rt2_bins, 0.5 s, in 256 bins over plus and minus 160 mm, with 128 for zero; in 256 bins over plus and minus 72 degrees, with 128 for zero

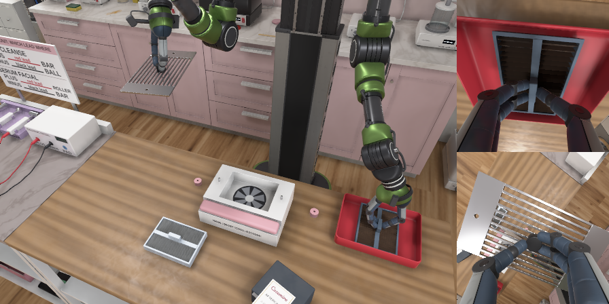R 497 -283 460, 12 -15 -98, -75 -66 1, 15, tips 0 -17 144, 12 16 146, -12 15 145. L 484 398 47, 21 -3 -98, 0 100 -3, 9, tips 0 13 143, 12 -13 146, -12 -13 145. Base. Camera 1162 241 887, -65 -32 -69, -40 91 -5

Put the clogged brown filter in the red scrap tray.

0 128 128 128 128 128 128 255 128 128 128 128 128 128 128 128 128 133 119 163 128 128 128 178 128 140 130 128 115 129 128 115 129 128 128 128
